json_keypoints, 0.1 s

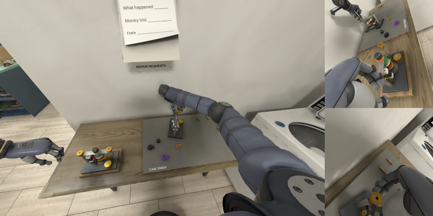R 639 -333 987, 0 0 -100, -1 -100 0, 20, tips 16 29 124, 24 64 126, 6 64 125, -10 43 56, -22 42 51. L 483 328 1044, 1 -7 -100, -20 98 -7, 18, tips 15 -30 124, 24 -63 126, 6 -63 125, -10 -40 66, -21 -39 60. Base. Camera 130 -31 1509, 71 -27 -65, -35 -94 0
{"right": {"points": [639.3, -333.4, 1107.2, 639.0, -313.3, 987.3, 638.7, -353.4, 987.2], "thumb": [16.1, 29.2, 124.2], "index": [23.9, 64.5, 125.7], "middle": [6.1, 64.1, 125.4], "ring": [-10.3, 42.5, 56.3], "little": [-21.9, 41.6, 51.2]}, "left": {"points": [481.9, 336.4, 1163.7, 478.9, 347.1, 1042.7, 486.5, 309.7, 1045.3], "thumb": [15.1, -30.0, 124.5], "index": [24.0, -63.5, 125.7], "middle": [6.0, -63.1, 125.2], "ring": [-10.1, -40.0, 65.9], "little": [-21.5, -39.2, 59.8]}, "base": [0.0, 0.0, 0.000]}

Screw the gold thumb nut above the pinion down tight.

{"right": {"points": [639.2, -331.6, 1107.8, 638.9, -318.8, 987.9, 638.7, -344.0, 987.8], "thumb": [18.0, 38.2, 122.1], "index": [22.9, 57.5, 123.8], "middle": [6.1, 59.1, 123.4], "ring": [-10.6, 42.1, 55.7], "little": [-21.3, 40.9, 51.5]}, "left": {"points": [481.7, 337.1, 1163.6, 478.8, 347.8, 1042.6, 486.4, 310.3, 1045.1], "thumb": [15.2, -30.0, 124.5], "index": [24.0, -63.8, 125.7], "middle": [6.0, -63.7, 125.2], "ring": [-10.1, -40.1, 66.0], "little": [-21.3, -39.2, 59.8]}}
